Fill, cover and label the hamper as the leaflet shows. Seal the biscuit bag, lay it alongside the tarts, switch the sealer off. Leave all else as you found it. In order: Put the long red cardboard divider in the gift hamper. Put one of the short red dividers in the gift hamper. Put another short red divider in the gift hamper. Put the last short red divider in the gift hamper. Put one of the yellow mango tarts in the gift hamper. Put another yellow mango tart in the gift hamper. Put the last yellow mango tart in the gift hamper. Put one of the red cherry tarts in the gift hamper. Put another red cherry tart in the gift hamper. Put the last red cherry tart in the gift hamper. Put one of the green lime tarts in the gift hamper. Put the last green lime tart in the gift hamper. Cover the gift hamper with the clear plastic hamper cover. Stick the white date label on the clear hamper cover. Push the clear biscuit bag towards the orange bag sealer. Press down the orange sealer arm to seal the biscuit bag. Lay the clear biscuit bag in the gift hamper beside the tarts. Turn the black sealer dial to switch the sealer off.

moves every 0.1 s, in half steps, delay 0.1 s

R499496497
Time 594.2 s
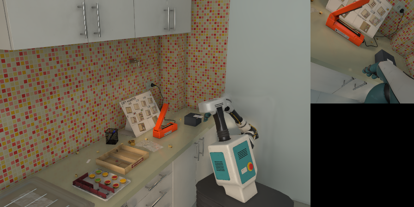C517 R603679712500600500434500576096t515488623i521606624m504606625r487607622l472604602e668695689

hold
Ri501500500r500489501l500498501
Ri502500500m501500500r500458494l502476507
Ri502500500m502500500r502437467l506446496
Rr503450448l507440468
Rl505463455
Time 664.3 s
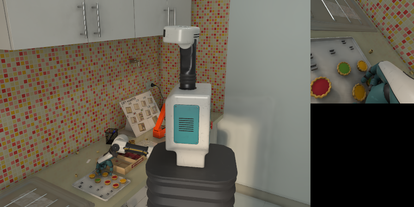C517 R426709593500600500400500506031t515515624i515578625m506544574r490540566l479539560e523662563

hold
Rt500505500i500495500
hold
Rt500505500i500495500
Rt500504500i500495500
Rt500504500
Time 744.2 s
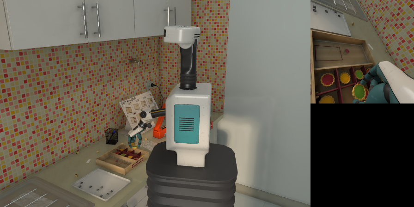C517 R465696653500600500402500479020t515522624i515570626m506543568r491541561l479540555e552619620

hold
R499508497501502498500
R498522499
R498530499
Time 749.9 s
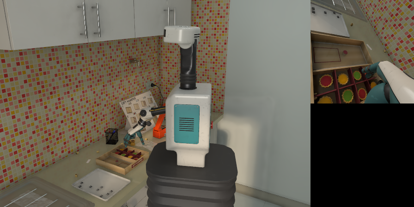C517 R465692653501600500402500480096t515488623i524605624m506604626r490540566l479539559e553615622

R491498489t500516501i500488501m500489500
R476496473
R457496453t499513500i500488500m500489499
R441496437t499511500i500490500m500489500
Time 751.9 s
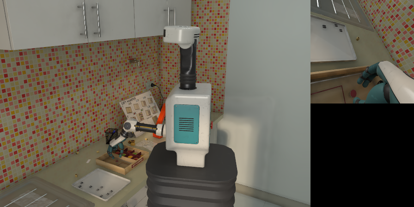C517 R439702626500600500402500479028t515527624i524569625m506570625r490540565l479539559e534647599

R501536498t500498500i500500499
R501532498i500501500
R501520498
hold
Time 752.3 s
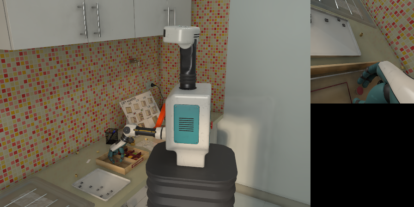C517 R439708626500600500402500479030t515524624i524570625m506570625r490540566l478539560e532649596

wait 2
Rt500504500i500495500m500495500
hold
Rt500504500i500495500m500495500
Rt500504500i500495500m500495500
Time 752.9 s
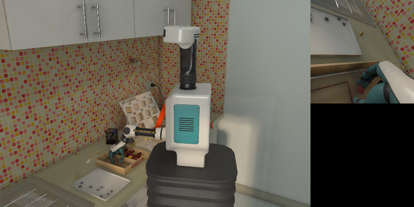C517 R439708626500600500402500479022t515528624i524565625m506565625r490540566l478539560e532649596

Rt500504500i500495500m500495500
Ri500495500m500495500
Rt500504500i500500499m500495500
Rt500501500i500499500m500499500
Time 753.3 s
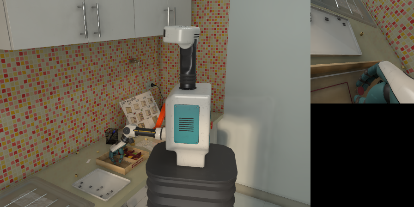C517 R439708626500600500402500479015t515531625i524562625m506560626r490540566l478539560e532649596

Rt500506498i499496499m500498498r500500499l500500499
Rt501511496i499493498m500496497r500500497l501500497
Rt501510497i499494498
Rr500500497l501501497
Rr500500497l501500498
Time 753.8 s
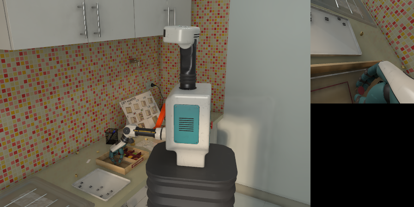C517 R439708626500600500402500479012t515533624i524560625m506559625r490540563l479539556e532649596

Rt501510498m500496499l500500498
Rr500500497l500500498
Rt501510497m499495498l500500498
Ri499494499r500500497l500501498
R501494498t501511497l500501498
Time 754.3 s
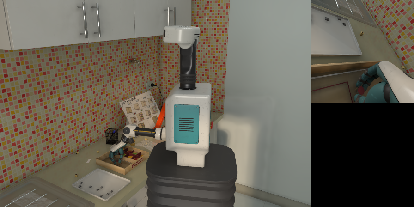C517 R439708626500600500402500479012t515533624i524560625m506559625r491540559l479540554e532649596

R501480498i499493498r499501498
R501466498t501511497m500495498l500501499
R501460498l500501499
R501464498t501512496r500502499
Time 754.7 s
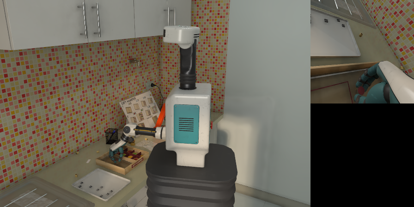C517 R439704626500600500402500479011t515533624i524559625m506559625r490541557l478541552e533647598

R501476498t501513496m500495498
hold
R501496498
hold
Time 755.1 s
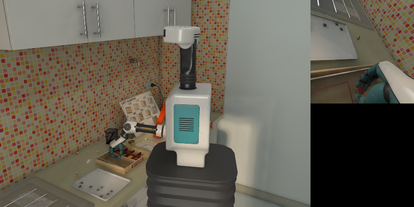C517 R439701626500600500402500479011t515533624i524559625m506559625r490542556l478542551e534647599

hold
R500494500499502496500
R499494502498502493500
R498494506496502492500
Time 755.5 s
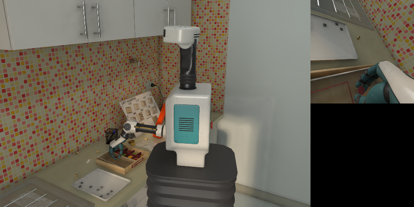C517 R439700626502600500402501480011t515533624i524559625m506559625r490542556l478542551e533647599

R502496511496502494500
R514494526
R529496540
R537496551
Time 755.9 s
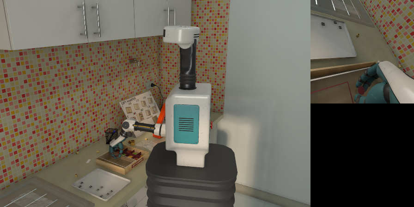C517 R441700630505600498402504481011t515533624i524559625m506559625r490542556l478542551e533644602

R540496556
R540494561
R541496559
R537496553
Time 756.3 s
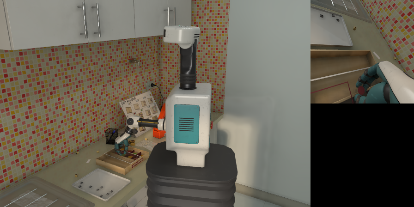C517 R449700642505600498402504481011t515533624i524559625m506559625r490542556l478542551e537637609

R531496545
R522496533
R516498520
R511502512
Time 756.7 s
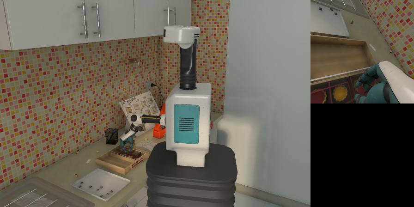C517 R454700651505600497402504481011t515533624i524559625m506559625r490542556l478542551e538633612

R505506504
R502506501
hold
hold
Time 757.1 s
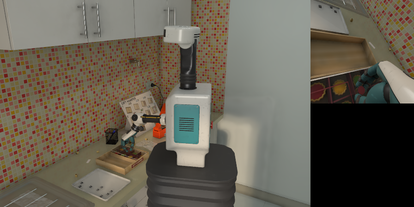C517 R455701652504600498402504481010t515534624i524559625m506558624r490542556l478542551e537633612

R501496498
hold
Ri498493498m500496499
R499498497
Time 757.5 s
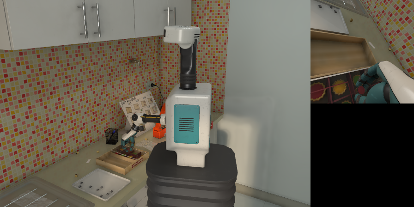C517 R455701652504600498402504481010t515534624i524559625m506558624r490542556l478542551e538633612

hold
R501496496
hold
R501496498
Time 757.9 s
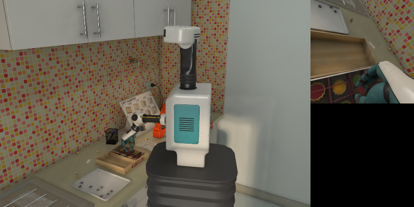C517 R455701652505600498402504481010t515534624i523559626m506558625r490542556l478542551e538633612

hold
Rt501509497i499494498m500497499
Rt500503499i500498499m500499499
Rt500499500i500501500m500501500
Rt500497500i500503500m500503500
Rt500495500i500505500m500505500
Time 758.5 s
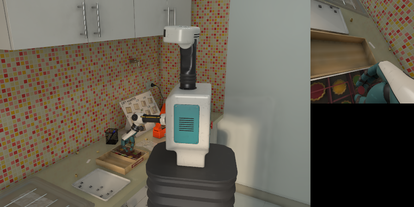C517 R455701652505600498402504481015t515531624i524562626m506560625r490542556l478542551e538633612

Rt500492500i500509500m500510500r500499502l500499501
Rt500495500i500507500m500508500r500498506l500498505
Ri500503500m500504500r500500505l500499504
Rm500502501r500499503l500499503
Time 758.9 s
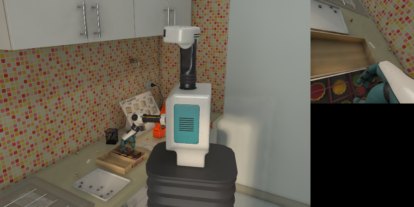C517 R455701652505600498402504481029t515525624i524569626m506568625r490541561l478540555e538633612

Rr500500502l500500502
Rr500500502
Rr500500502l501500502
Rm501501501r500500502
Rr500500502l501500502
Rt500504500i500494500m500495500r500499502
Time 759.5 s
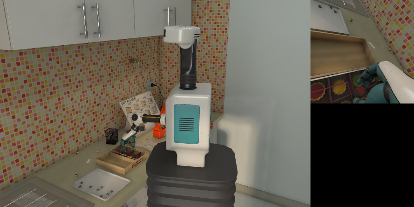C517 R455701652505600498402504481029t515525624i524569626m506568625r490541564l479540558e538633613

Rl500500501
Ri500494500m500494500
Rt500503501i500494500m500495500
Rt500503500i500494500m500495500
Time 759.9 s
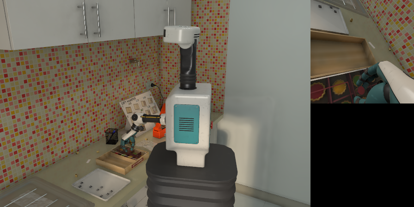C517 R455701652505600498402504481019t515529624i524562626m506562625r490540566l479540559e538633612

Rt500504500i500494500m500495500
Rt500505500i500499499m500495500
Rt500501500i499497499m500499500
Rt500505498i499495498m500499498r500500499
Rt501510497i499493498m500497498r500500497l500500497
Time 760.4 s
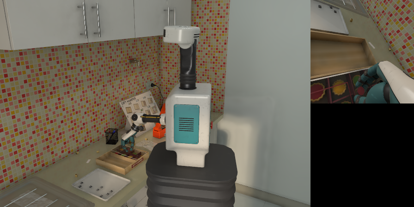C517 R455701652505600498402504481012t515532624i524558626m506558625r490540565l479539559e538633612

Rt501508497l501500497
Rt501507498r500500497
Rr500500497l501501498
Rl500500498
Rt500508498r500500497l500500498
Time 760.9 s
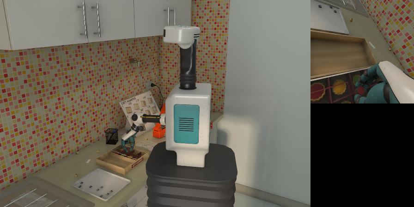C517 R455701652505600498402504481011t515532624i524558626m507558625r490540561l479540555e538633612

Rr500500497l500500498
Rl500501498
Rr500501498l500501498
Rt501509497m499496498l500501498
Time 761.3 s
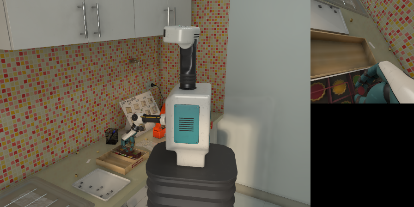C517 R455701652505600498402504481011t515532624i524558626m506558625r490540558l478541552e538633612

hold
Rr499501499l500501499
Ri498493498
Rt501509498r500501499
Rr500502499
Rt501510498
R503496499t501510497
R506498496501500498500
R507500492
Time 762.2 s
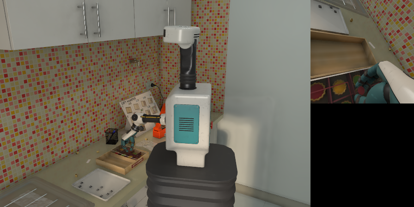C517 R455701652505600498402504481010t515533624i524558626m506557624r490543556l478542551e538633612

R507502492499500496500
R504504495
R499502497499500497500
R499502497499500497500
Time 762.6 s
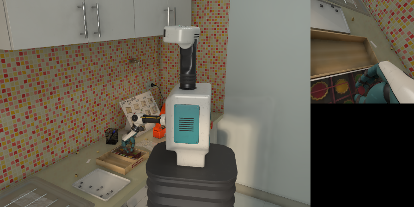C517 R456702652507600497402506481010t515533624i524558626m506557624r490543556l478542551e537634612

R501500498498500495500
R501500498
hold
R501500498
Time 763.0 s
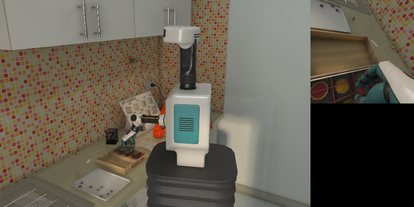C517 R456702652509600496402508481010t515532624i524558626m506557624r490543556l478542551e535634612

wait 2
Rt500505499i499496499m500499500
Rt499500500i500499500m500500501
Rt500498500i500502500m500502500
Rt500496500i500505500m500504500
Rt500492500i501512500m500510500r500499502l500499501
Rt500494500i500513500m500512500r500497503l500500503
Rt500498500i500513500m501511501r500498506l500499503
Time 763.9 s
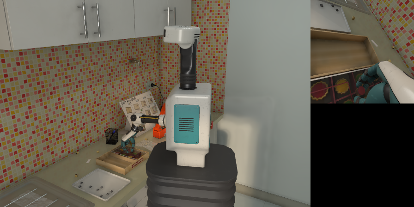C517 R456702652509600496402508481023t515526624i524563625m506563624r490542557l478541552e535634612

Ri499510500m501508501r500499504l501498506
Rm501506501
Rr500500502l500500503
Ri500501500r500500502l500500502
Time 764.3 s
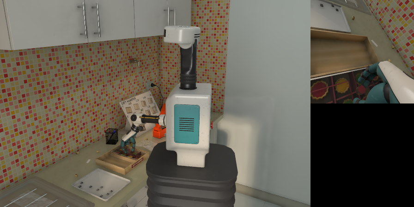C517 R456702652509600496402508481032t515525624i523573625m506571624r490540563l478540558e535634612

Ri501500501m500503502r500500502
Ri501499501r500500502
R499498496t500502500i501498501m500499502r500500502
R499482496i500496500m500497501r500500502
R499462496501502498500i500495500m500497500
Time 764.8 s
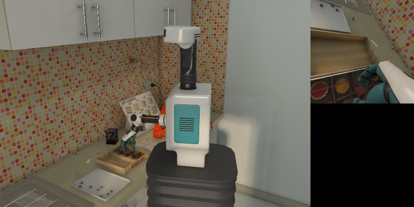C517 R456702652509600496402508481030t515526624i524572626m506570625r490540565l478540559e536634612

R499454497507510498500t501504499i500497499
R499462496515522501500t501509498i500496499m500496498r500500497l501500498
R500478494522534503500t500501500i500499500m500499500r500500499l501500500
R503488491527542507500t500502500i500498500m500498500r500500499l500500499
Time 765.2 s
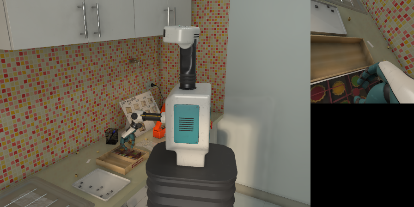C517 R456695652509600501401509491019t516532623i524566625m506566624r490540565l479540558e544631614

R510488489529546514500t499495501i500500501m500501501r500500502l500500501
R518486485527544520500t500496501
R525482483526542524500
R530480481522538527500
